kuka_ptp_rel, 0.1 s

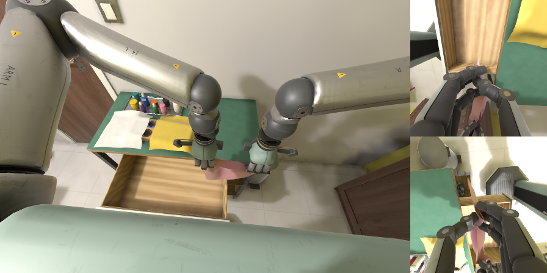R joints 110 35 -114 135 -70 3 7, 365 -147 974, -1 0 -100, -100 1 1, 1, tips 0 -8 144, 23 5 145, 0 10 147, -23 5 145. L joints 106 15 -107 125 -70 5 17, 365 26 974, -1 -1 -100, 100 -3 -1, 0, tips 0 -2 140, 23 5 141, 0 -16 149, -23 6 141. Torso joints 776. Base. Head 5 56. Camera 126 5 1490, 55 5 -83, 9 -100 0

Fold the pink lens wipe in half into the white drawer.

R: PTP_REL {A1 -0.17, A2 -0.03, A3 -0.05, A4 0.28, A5 0.03, A6 -0.30, A7 0.28}
R: GRIP(0.0)
L: PTP_REL {A1 0.46, A2 0.14, A3 0.53, A4 0.54, A5 -0.25, A6 0.56, A7 0.49}
